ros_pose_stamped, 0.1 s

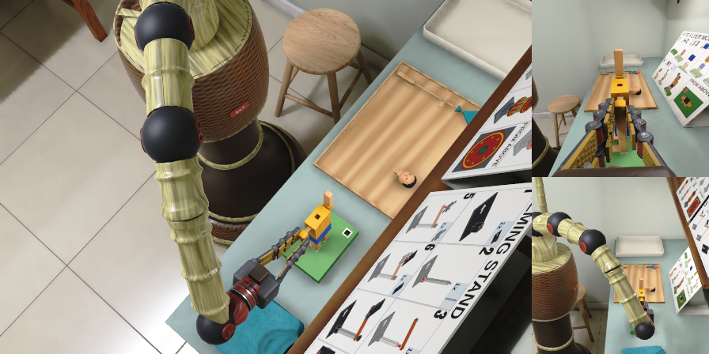R 608 -112 201, -22 92 -32, 97 23 -1, 17. Base. Camera 1010 -303 1541, -39 16 -91, 59 80 -12
pose: {position: {x: 0.6078, y: -0.1121, z: 0.2012}, orientation: {x: -0.505, y: -0.635, z: -0.361, w: 0.461}}
gripper: {position: 0.0171}
base: {forward: 0.0000, left: 0.0000, turn_left: 0.000}

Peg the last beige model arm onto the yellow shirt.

pose: {position: {x: 0.6062, y: -0.1065, z: 0.2015}, orientation: {x: -0.505, y: -0.635, z: -0.361, w: 0.461}}
gripper: {position: 0.0101}
base: {forward: 0.0001, left: 0.0001, turn_left: 0.000}
